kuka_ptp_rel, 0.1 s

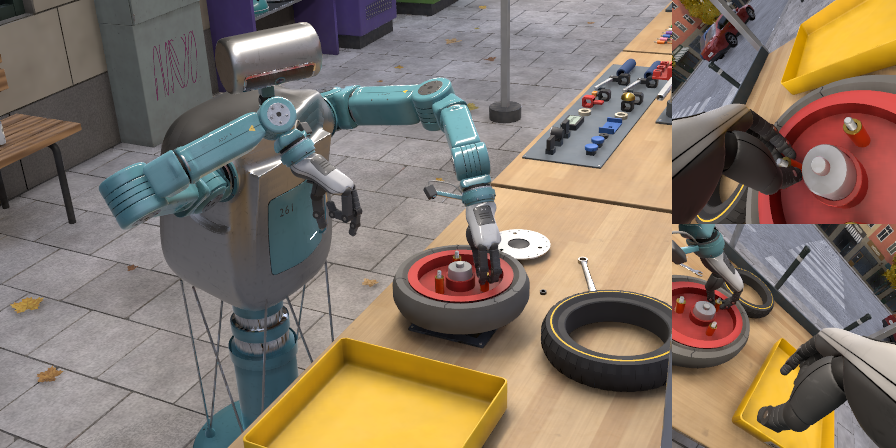R joints 149 66 -102 126 92 -85 60, 448 -263 273, -1 0 -100, 100 0 -1, 32, tips 16 15 125, 15 79 126, 6 44 74. L joints 113 3 -106 60 100 -47 13, 639 -62 114, 0 0 -100, -71 70 0, 10, tips 15 -34 125, 21 -59 125, 4 -59 125. Torso joints 223. Base. Camera 1333 -1503 1020, -52 73 -44, 83 55 -8

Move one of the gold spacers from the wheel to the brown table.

R: GRIP(32.2)
L: PTP_REL {A1 0.33, A2 0.07, A3 0.26, A4 0.05, A5 0.16, A6 -0.40, A7 -0.06}
L: GRIP(0.0)
